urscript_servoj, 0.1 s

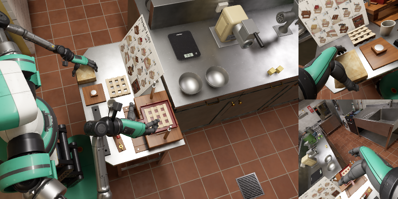R joints 86 54 -53 132 -123 96 -41, 451 -114 535, 55 62 -56, 65 -74 -18, 96, tips 15 -12 123, 21 106 124, 4 106 125, -13 107 122, -28 104 102. L joints 83 107 -133 112 -52 6 142, 270 411 51, 1 -30 -95, -100 0 -1, 96, tips 15 23 117, 21 -116 117, 4 -118 119, -12 -118 115, -28 -115 94. Torso joints 423. Base. Camera 287 -432 1424, 20 37 -90, 95 -30 9
servoj([1.5083, 0.9446, -0.9172, 2.3016, -2.1390, 1.6735, -0.7203]) # right
rq_move(0) # right
set_thumb([0.015, -0.012, 0.123]) # right
set_index([0.021, 0.106, 0.124]) # right
set_middle([0.004, 0.106, 0.125]) # right
set_ring([-0.013, 0.107, 0.122]) # right
set_little([-0.028, 0.104, 0.102]) # right
servoj([1.4568, 1.8664, -2.3285, 1.9494, -0.9073, 0.1116, 2.4770]) # left
rq_move(0) # left
set_thumb([0.015, 0.023, 0.117]) # left
set_index([0.021, -0.116, 0.117]) # left
set_middle([0.004, -0.118, 0.119]) # left
set_ring([-0.012, -0.118, 0.115]) # left
set_little([-0.028, -0.115, 0.094]) # left
set_torso([0.423])
set_base([0.000, 0.000, 0.0000])

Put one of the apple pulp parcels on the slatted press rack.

servoj([1.4755, 1.8658, -2.3487, 1.9435, -0.9006, 0.1101, 2.4666]) # left
set_thumb([0.015, 0.023, 0.116]) # left
set_middle([0.004, -0.117, 0.118]) # left
